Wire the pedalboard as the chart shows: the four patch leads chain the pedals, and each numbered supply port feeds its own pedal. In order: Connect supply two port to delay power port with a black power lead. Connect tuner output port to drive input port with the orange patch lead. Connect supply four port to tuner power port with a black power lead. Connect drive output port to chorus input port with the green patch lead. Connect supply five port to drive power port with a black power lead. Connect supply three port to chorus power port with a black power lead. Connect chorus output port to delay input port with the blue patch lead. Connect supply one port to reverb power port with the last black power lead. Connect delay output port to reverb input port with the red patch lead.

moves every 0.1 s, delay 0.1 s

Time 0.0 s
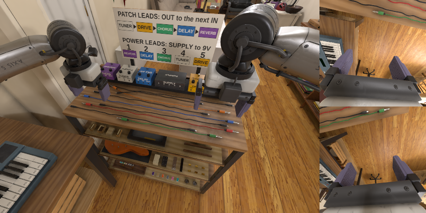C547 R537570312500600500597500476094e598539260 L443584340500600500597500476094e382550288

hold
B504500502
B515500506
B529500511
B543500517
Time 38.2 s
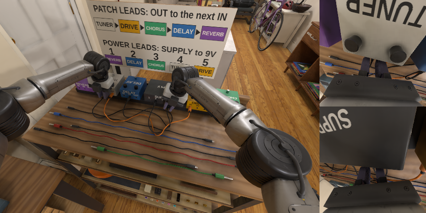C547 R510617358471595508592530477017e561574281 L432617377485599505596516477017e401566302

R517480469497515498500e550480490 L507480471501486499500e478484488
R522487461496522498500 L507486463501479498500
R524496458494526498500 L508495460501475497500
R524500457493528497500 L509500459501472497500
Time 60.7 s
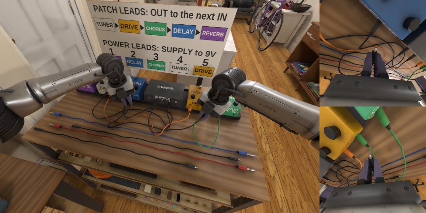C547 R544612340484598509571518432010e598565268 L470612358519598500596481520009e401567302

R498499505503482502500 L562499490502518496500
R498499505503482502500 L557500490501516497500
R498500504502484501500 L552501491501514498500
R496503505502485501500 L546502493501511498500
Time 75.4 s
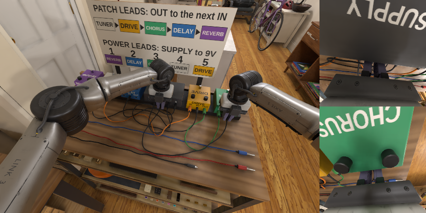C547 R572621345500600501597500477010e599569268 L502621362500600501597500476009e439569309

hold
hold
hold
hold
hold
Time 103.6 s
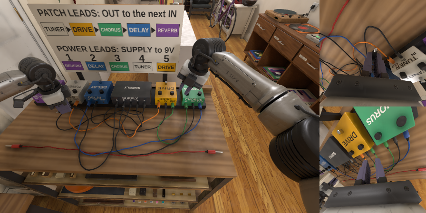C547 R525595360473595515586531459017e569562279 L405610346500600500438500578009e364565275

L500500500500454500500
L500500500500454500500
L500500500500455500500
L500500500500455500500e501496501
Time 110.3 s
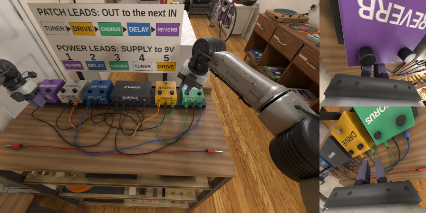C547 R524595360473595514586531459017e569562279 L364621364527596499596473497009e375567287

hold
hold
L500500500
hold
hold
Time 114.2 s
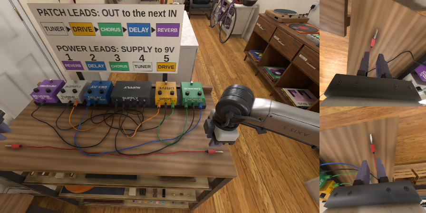C547 R546610311500600500499500400021e609557259 L362611317500600500493500600020e345578238

hold
L500500501500501500500
hold
hold
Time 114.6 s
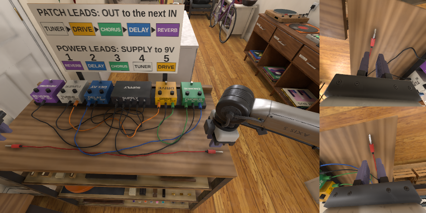C547 R546610310500600500498500400021e609557258 L363611317500600500500500600020e345578238

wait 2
R501512500500501500500 L500512499
R501525500 L500524499
R501534499 L500534498
R501535499 L500535499
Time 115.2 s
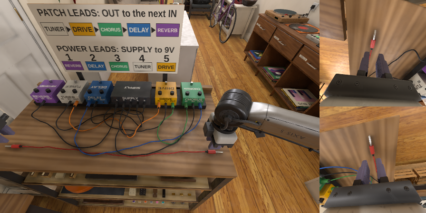C547 R547615310500600500498500400021e609560259 L363615316500600500500500600020e345579237

R501530500 L500530500
R500522501 L500522500
R500515501 L500515500e501503500
R500510500 L500510500e500503499
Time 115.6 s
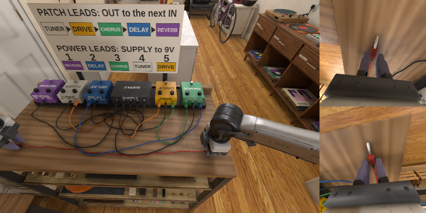C547 R547628310500600500498500400021e609567260 L363628316500600500500500600020e345579236

R500505500 Le500502500
L500502500
R500500500
R500499500500500500480 L500500500500500500480
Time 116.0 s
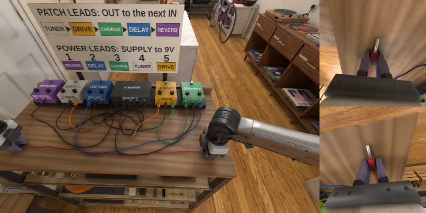C547 R547630310500600500498500400021e609568260 L363630316500600500500500600020e345580236

hold
R500500500
hold
hold
hold
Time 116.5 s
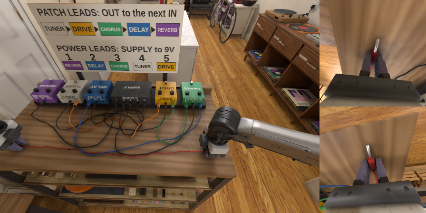C547 R547630310500600500498500400021e609568260 L363630316500600500500500600013e345580236

hold
hold
hold
hold
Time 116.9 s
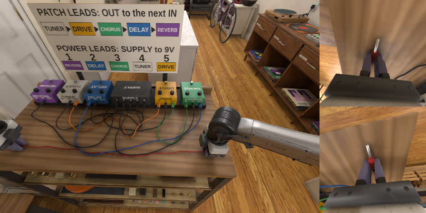C547 R547630310500600500498500400013e609568260 L363630316500600500500500600012e345580236

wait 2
R497489500 L500494500
R492476501500498500500 L500487500
R482461504501494500500e487477507 L500476501
R473456508500490500500 L501467502500499500500
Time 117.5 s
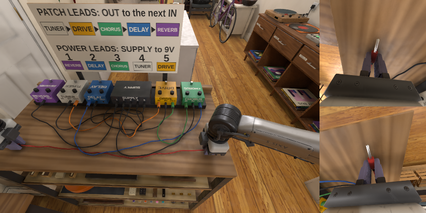C547 R545626310500600500499500400013e609566261 L363628316500600500500500600012e345580236

R462464516500481500500 L504462503500496500500
R454479524500473500500 L508464504500491500500
R450491528500470500500 L512473506499482500500
R451496529500469500500 L515483508499473500500
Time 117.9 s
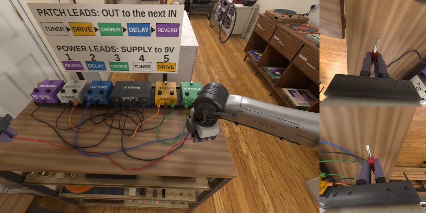C547 R531611317500600500524500403013e596559268 L364614317500600501494499600012e345578238

R453499529500469500500 L516493511500464500500
R455499528501470500500 L517498512501458500500
R460499524501474500500 L515500513500453499500
R468499520501479500500 L512500513500451499500
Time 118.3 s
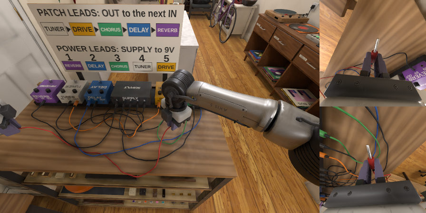C547 R511610328500600499563499423013e574561277 L371609321500600500448500585012e347574244

R478500514501485500500 L507500514500451500500
R487500509501490500500 L503500514500451500500e505492511
R494500504 L500501514501451500500e505491510
L498500514501451500500e505493509
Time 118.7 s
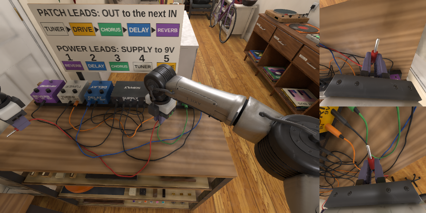C547 R501610335500600500580500440013e561563280 L374610327500600500405500531012e349572250

R500501500 L496500513500451500500e505494510
L496500513500451500500e505494510
L496500514500451500500
L495500515500451500500
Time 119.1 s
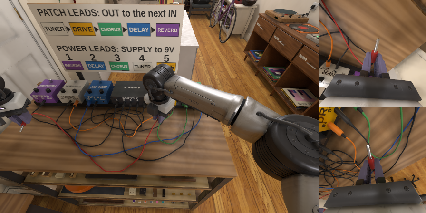C547 R500610335500600500581500441013e561563280 L373610333500600500408500462012e351568254

L493500514500452500500
L490500514500452501500
L487500514499451501500
L484500514498451501500e508492512
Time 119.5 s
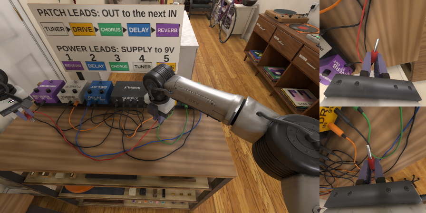C547 R500610335500600500580500441013e561563280 L370610339500600500454500411013e353567259

L481500514497451500500e509492513
L480500514496451500500e511492516
L480501513495451499500e512495518
L481500514496451498500e513495518
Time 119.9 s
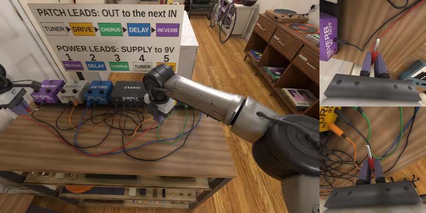C547 R500610335500600500580500441013e561563280 L362610345502600495532494406013e359563267

L484503514496451497500
L487506513496452496500
L492512512497454496500
L495517511499458497500
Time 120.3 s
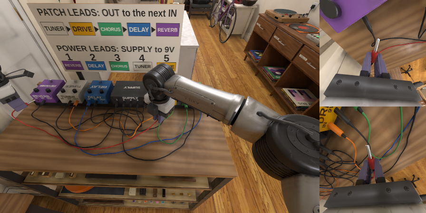C547 R500610335500600500580500441013e561563280 L356611350510599493581487442012e363562273

L499520508500466498500
L501519505500474499500
L501514503500484500500
L501508502500492500500
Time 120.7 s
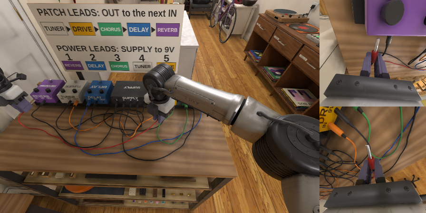C547 R500610335500600500580500441013e561563280 L355618354516599498598484490012e364566275

L501504501
L500501500500499500500
hold
L500500499
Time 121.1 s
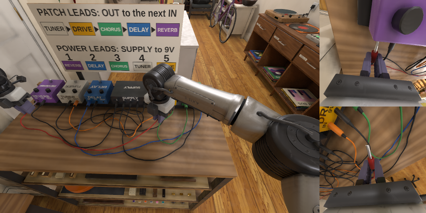C547 R500610335500600500580500441013e561563280 L355621354516599500599484497012e364567275

hold
hold
hold
L501500504
L501500507
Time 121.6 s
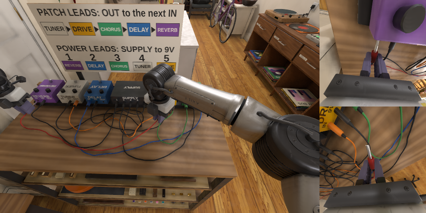C547 R500610335500600500580500441013e561563280 L355621354516599499599484497012e364567275

L501500508
L501500509
L500499511501500501500
L500499514501500502500
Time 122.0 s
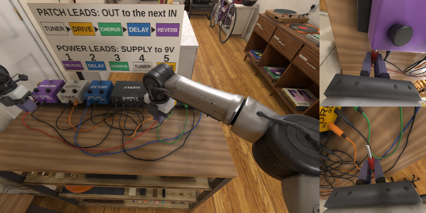C547 R500610335500600500580500441013e561563280 L355621358516599500599484497012e367567278

L500499515501500503500
L500499515501500504500
L501499514
L501499514502499503500
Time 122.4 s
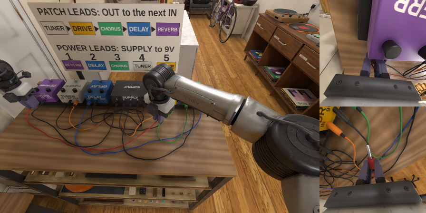C547 R500610335500600500580500441013e561563281 L355621362512599500599488496012e372567284

L501499511
hold
hold
hold
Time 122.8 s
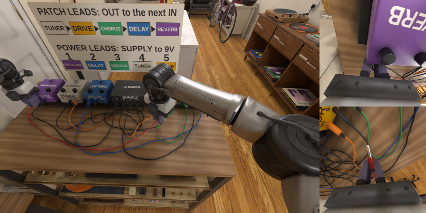C547 R500610335500600500580500441013e561563281 L356621364510600500599490497012e375568287

L500499503501500500510
L500500500501500500507
hold
L500498499
L499490499
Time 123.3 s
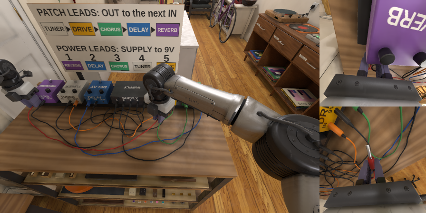C547 R500610335500600500580500441013e561563280 L356621364510599501599490497022e374568285

L498480498500502500540
L503471492500508501500
L510468483501515501500
L518474472501522502500e470482464
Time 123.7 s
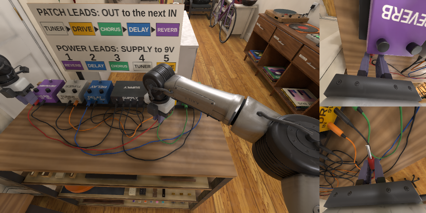C547 R500610335500600500580500441013e561563280 L356613363510600501599491492019e372564283

L524482464501527503500
L528486461501529503500
L529487461501530503500
L528486462500529503500
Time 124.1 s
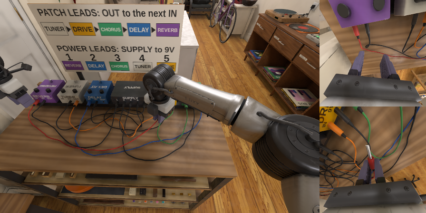C547 R500610335500600500580500441013e561563280 L365604349506600500591495458047e360560268

L527487464500528502500
L523489469500524502500
L519491475500520502500
L513493483500514501500
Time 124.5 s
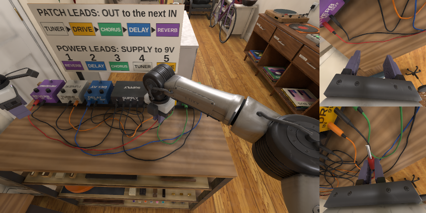C547 R500610335500600500580500441013e561563280 L376599335501600500568499426059e353564257

L508496489500509500500
L504498494
L501500498499501500500
hold
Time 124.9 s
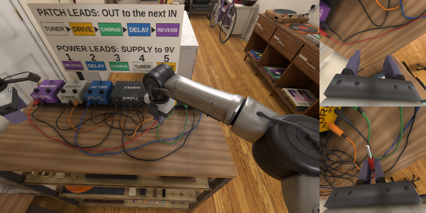C547 R500610335500600500580500441013e561563280 L380597329500600501556500417059e351565254

hold
B500500503
B500500513
B500500526
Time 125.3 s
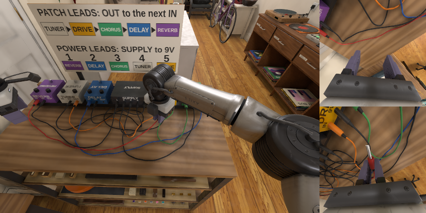C547 R500610335500600500580500441013e561563280 L380597329500600500556500417059e351565254

B500500541
B500500553
B500500563
B500500570
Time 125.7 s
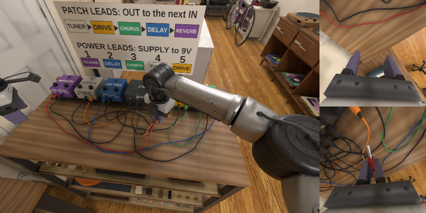C547 R500610335500600500580500441013e561563280 L380597329500600500556500417059e351565254

B500500575
B500500577
B500500576
B500500573
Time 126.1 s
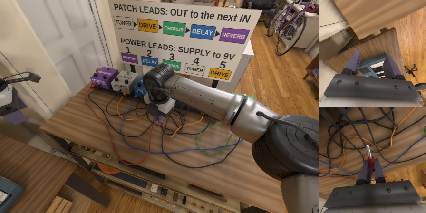C547 R500610335500600500580500441013e561563280 L380597329500600500556500417059e351565254

B500500567
B500500558
B500500547
B500500534
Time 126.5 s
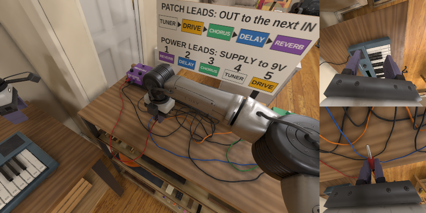C547 R500610335500600500580500441013e561563280 L380597329500600500556500417059e351565254

B500500520
R501500500500500501500
hold
hold
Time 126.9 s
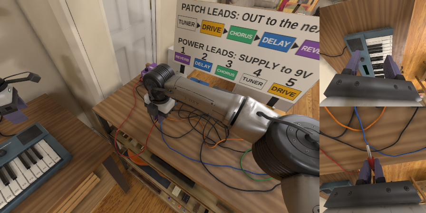C547 R500610335500600500580500441013e561563280 L380597329500600500556500417059e351565254

hold
R499500500
hold
hold
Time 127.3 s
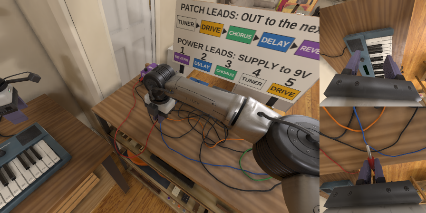C547 R500610335500600500580500441013e561563280 L380597329500600500556500417059e351565254

hold
hold
R508500505501500502500
R518501511503500504500
R531501519505500506500
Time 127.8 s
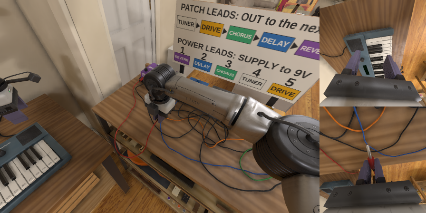C547 R501610336499600501581501441013e562563280 L380597329500600500556500417059e351565254

R540502524506499509500
R547502528507499510500
R549502528508500510500
R545503522507500510500
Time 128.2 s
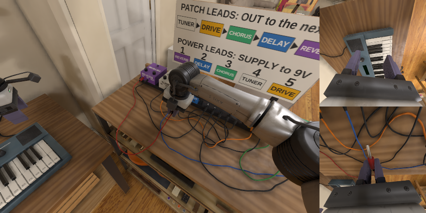C547 R516611345487599509580515442013e574566278 L380597329500600500556500417059e351565254

R537507516506500508500
R521515513504499505500
R507522513
R499521511501500501500
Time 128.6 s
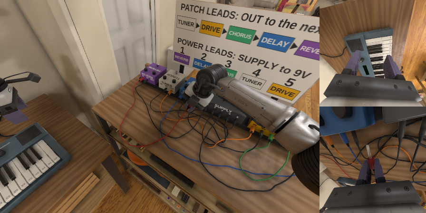C547 R532614353476596517578529444013e585572275 L380597329500600500556500417059e351565254

R498514508
R500507504
R501503501
hold
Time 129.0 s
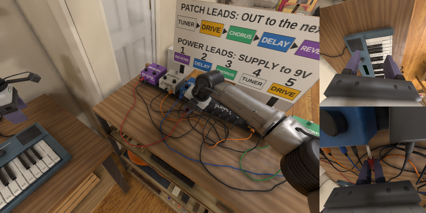C547 R532620356475595518577531445013e582576276 L380597329500600500556500417059e351565254

hold
hold
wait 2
R501500503
R502500505
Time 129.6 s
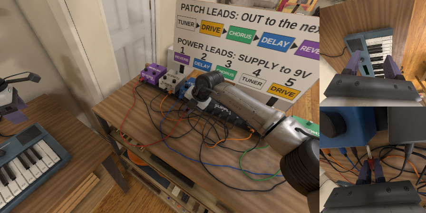C547 R532621356475595518577530445013e582576276 L380597329500600500556500417059e351565254

R503500506
R504500506
R505500507
R506500508
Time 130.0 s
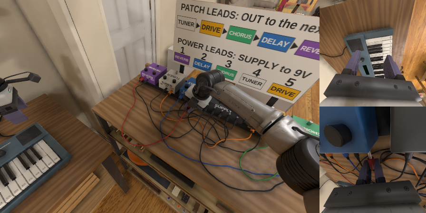C547 R533621358475595518578531445013e580576277 L380597329500600500556500417059e351565254

R506499509
R507499510
R508499512501500499500
R509498513
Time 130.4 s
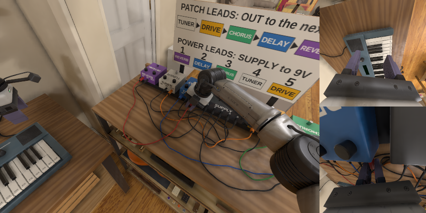C547 R535620362475595517577530445013e577576278 L380597329500600500556500417059e351565254

R508498512
R509498513
hold
hold
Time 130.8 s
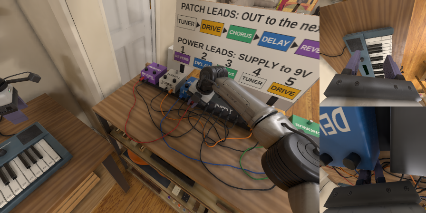C547 R537620365475595517578530445013e572576279 L380597329500600500556500417059e351565255

R504498506
hold
hold
R502499503502500499510
R501500501502500500507
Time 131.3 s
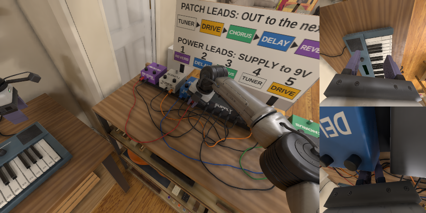C547 R538620365475595517578530445013e572576280 L380597329500600500556500417059e351565255

R500500500
R499498498
R499490493
R501480486500500499539
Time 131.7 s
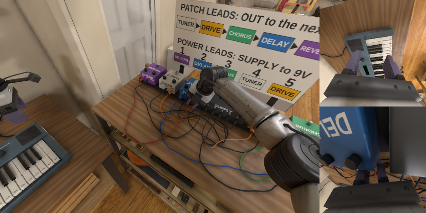C547 R537620364475595518578531445020e574576278 L380597329500600500556500417059e351565254

R502476471499500498500
R501479454498500497500
R499485440496500496500
R497491433495500496500
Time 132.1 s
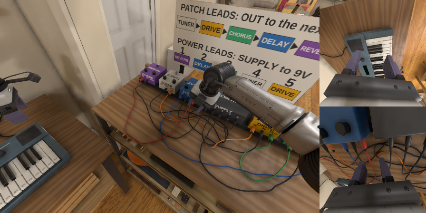C547 R537611350479596517579527445039e587571274 L380597329500600500556500417059e351565254

R497494431495500495500e537484477
R497495431495500495500
R498494430495500495500
R498494430495500495500
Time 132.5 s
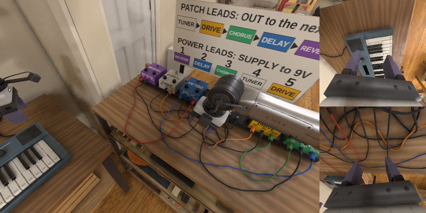C547 R536608318487598511580517443060e606563262 L380597329500600500556500417059e351565254

R497494430495500495500
R497494431495500495500e514487485
R497495432495500495500e512485486
R497494433495500495500
